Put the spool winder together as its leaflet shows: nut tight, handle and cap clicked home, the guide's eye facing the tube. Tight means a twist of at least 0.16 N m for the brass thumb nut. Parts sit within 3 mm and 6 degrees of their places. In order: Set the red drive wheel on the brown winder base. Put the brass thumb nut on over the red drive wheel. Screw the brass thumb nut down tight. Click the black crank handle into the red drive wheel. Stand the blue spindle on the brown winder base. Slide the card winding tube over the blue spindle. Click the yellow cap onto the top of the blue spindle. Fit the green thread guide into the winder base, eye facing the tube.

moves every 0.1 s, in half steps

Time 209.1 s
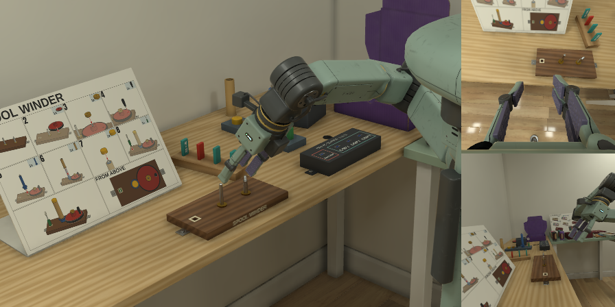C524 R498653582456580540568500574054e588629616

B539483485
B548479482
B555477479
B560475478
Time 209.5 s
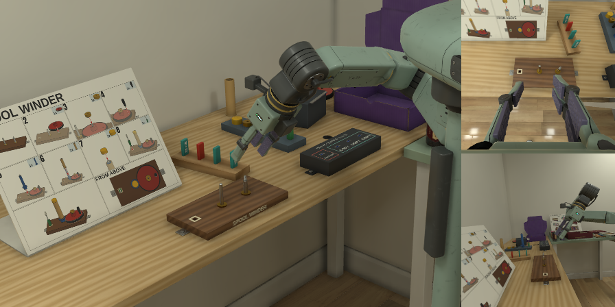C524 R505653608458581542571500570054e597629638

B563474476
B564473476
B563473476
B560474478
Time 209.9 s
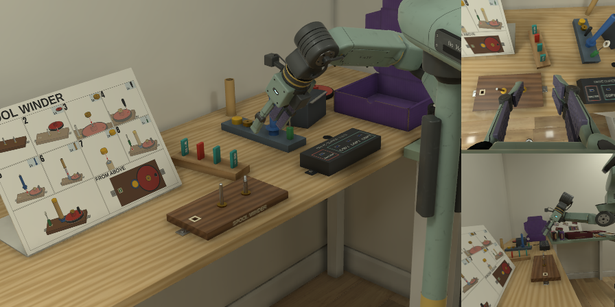C524 R516653644461581545576500565054e610629667

B557476478
B550479481
B541483484
B533486488
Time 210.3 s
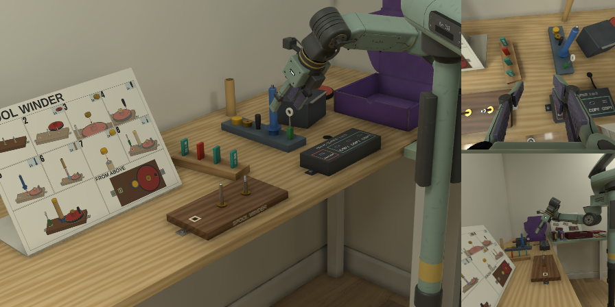C524 R527653673464581547579500561054e623629691

B522491491
B512495495
hold
hold
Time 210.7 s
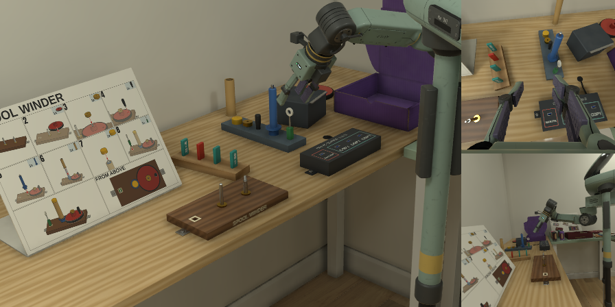C524 R531653681465581547580500560054e627629697

hold
hold
hold
hold
R500500502
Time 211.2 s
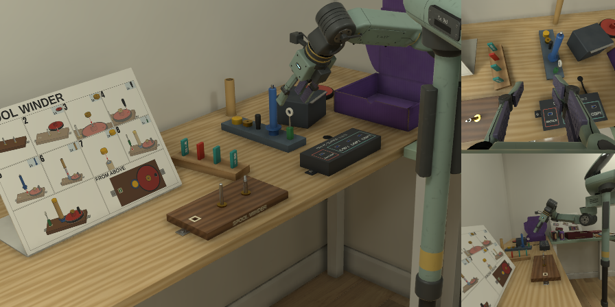C524 R531653681465581548580500559054e626629697

R503500510e514496499
R506502523500502500500e526484496
R512502545e543480492
R516504568500504500500e551494493
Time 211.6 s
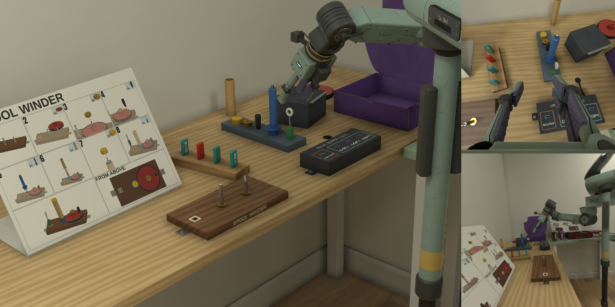C524 R532653686465581548581500559054e631627696

R524506591498506500500
R525508603498508500500
R526510609500510500500
R528512609500510500500
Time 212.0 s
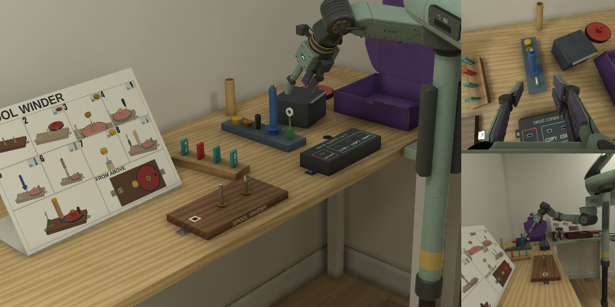C524 R537655706468581549584500554054e641630695

R528514609500510500500
R528512609500510500500
R526514607500512500500
R528516609500512500500
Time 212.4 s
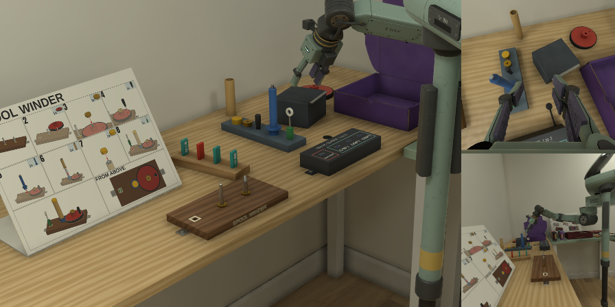C524 R543658728472582550588500548054e647633693

R526516609500512500500
R526518609500512498500
R524518607500512500500
R526522609502512500500
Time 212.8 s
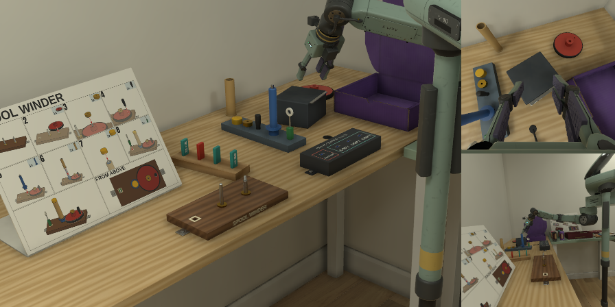C524 R549661751477583551591500541054e646635694

R526524609502512500500
R524524609500510500500
R522524608500510500500
R522528605502510500500
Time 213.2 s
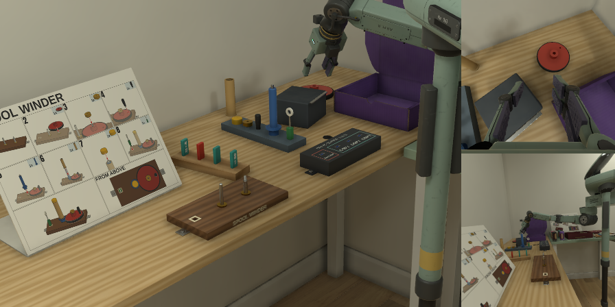C524 R554666773481583552594500534054e641636695

R521530602502508500500
R519534602502508500500
R512532583502506500500
R506530563502504500500
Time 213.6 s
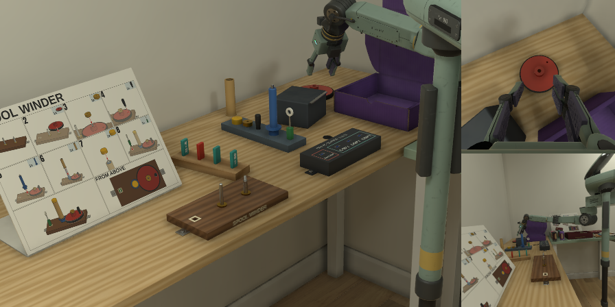C524 R559673794484583553596500528054e631638697

R502522538
R498516520
R495506508
hold
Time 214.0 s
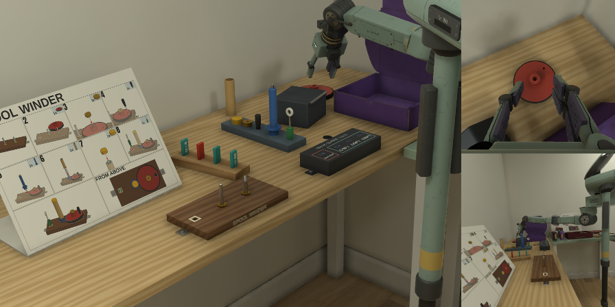C524 R559677799484583554596500528054e626639698

hold
hold
hold
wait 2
R498500498
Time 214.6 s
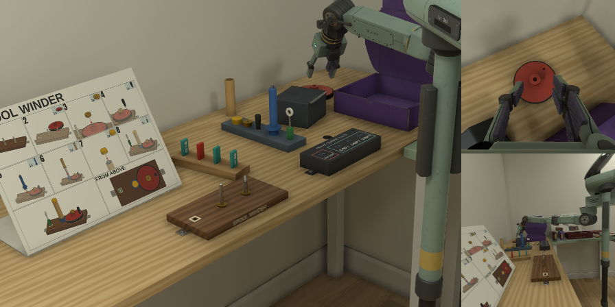C524 R559677799484583554596500528054e626639698

hold
hold
hold
R498504504
R495510506
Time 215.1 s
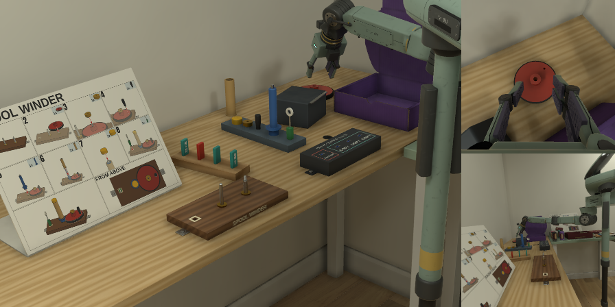C524 R559677799484583554596500528054e626639698

R491518509
R489524515
R486530521
R488536521500502500500
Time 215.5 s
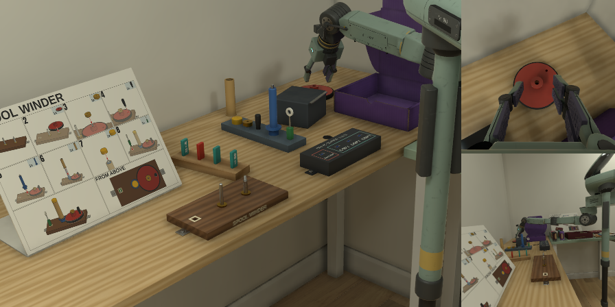C524 R557682802484583554596500528054e621641698

R490534519
R495526516500500500465
R499516512
R497508508
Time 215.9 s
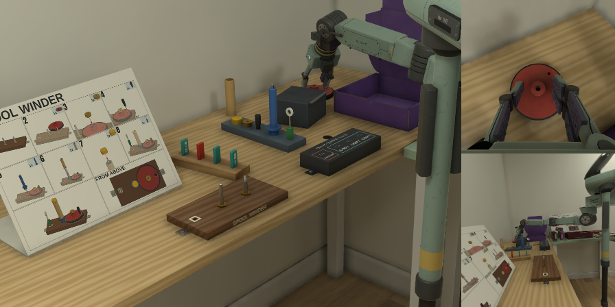C524 R555687806484583553596500528050e615643698

R500504504
hold
hold
hold
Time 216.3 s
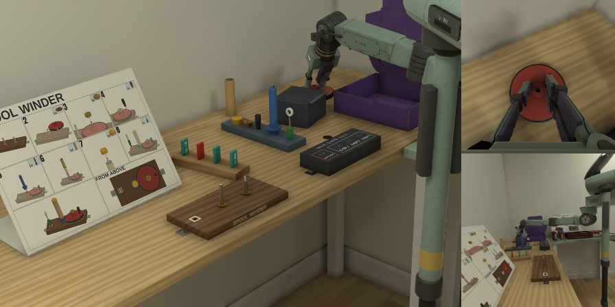C524 R555688806484583554596500527027e614643698

hold
hold
R500488500
R498472498
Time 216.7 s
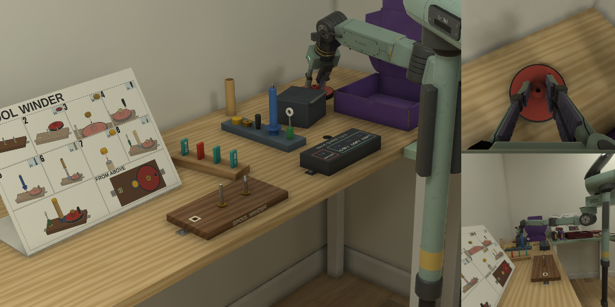C524 R556687806485583554596500527027e614643698

R495446487500498500500
R490424473500496500500
R484414454500494500500
R478412438500490500500e542472500
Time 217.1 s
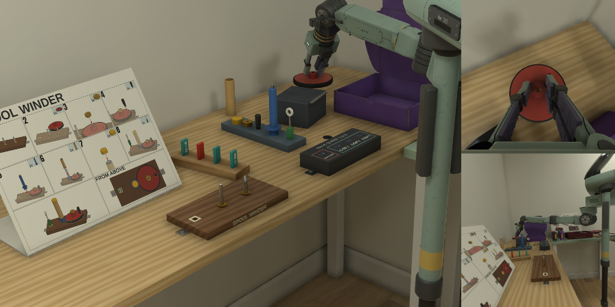C524 R553673801483583554595500530027e619637698

R475420423500488500500
R470424411500488500500
R469436405498488500500
R467442401498486500500
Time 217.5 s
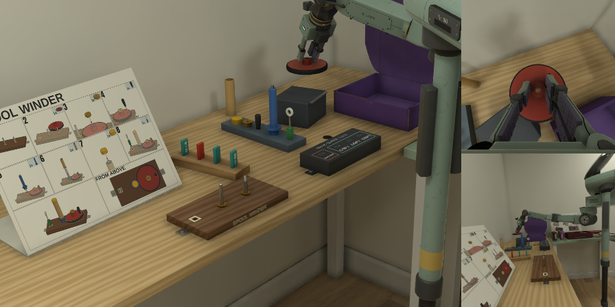C524 R547658783479582553593500538027e629632697

R469452401498484500500
R469456397498484500500
R468460395498484500500
R466466388498484500500
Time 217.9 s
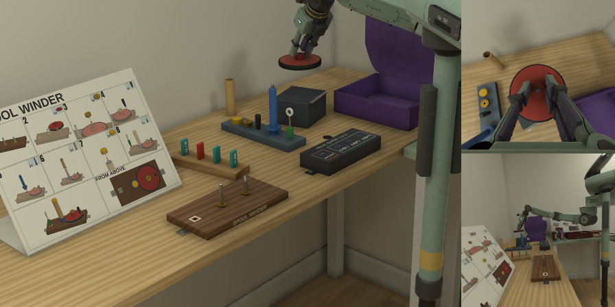C524 R541649762473582550588500548027e635628696

R466472388498484500500
R468476389498482500500
R466480388498482502500e504496498
R466486386498482502500e498498500
